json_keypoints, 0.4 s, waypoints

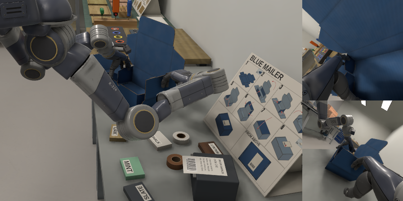R 536 -209 102, 8 47 -88, 15 87 48, 66, tips 15 6 124, 23 88 125, 7 87 125, -10 40 66, -21 40 59. L 527 80 67, 7 3 -100, -92 -38 -7, 96, tips 15 29 113, 21 -121 115, 4 -131 109, -13 -118 114, -28 -113 96. Base. Camera -312 -978 649, 62 64 -45, 74 -67 7
{"right": {"points": [527.0, -265.4, 207.4, 530.1, -246.3, 81.4, 542.9, -171.6, 122.5], "thumb": [15.0, 6.1, 124.1], "index": [23.4, 87.5, 125.2], "middle": [6.6, 87.2, 125.2], "ring": [-9.8, 40.2, 65.8], "little": [-21.1, 39.5, 59.0]}, "left": {"points": [519.1, 76.1, 186.9, 473.5, 57.9, 63.1, 580.6, 101.5, 71.4], "thumb": [14.9, 29.2, 113.1], "index": [20.9, -120.8, 114.7], "middle": [4.2, -131.4, 108.7], "ring": [-12.6, -118.2, 114.5], "little": [-27.5, -112.9, 96.0]}, "base": [0.0, 0.0, 0.000]}

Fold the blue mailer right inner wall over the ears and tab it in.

{"right": {"points": [532.7, -229.4, 206.5, 536.1, -198.9, 82.8, 545.4, -127.7, 130.7], "thumb": [14.9, 6.3, 124.0], "index": [23.3, 87.7, 125.2], "middle": [6.6, 87.9, 125.7], "ring": [-9.9, 40.1, 65.8], "little": [-21.5, 39.5, 58.3]}, "left": {"points": [520.9, 76.9, 182.2, 472.0, 57.6, 59.8, 579.4, 101.2, 64.9], "thumb": [14.9, 30.2, 112.1], "index": [21.0, -120.7, 114.7], "middle": [3.6, -125.5, 112.0], "ring": [-12.6, -118.1, 114.5], "little": [-27.9, -115.2, 93.1]}, "base": [0.0, 0.0, 0.001]}
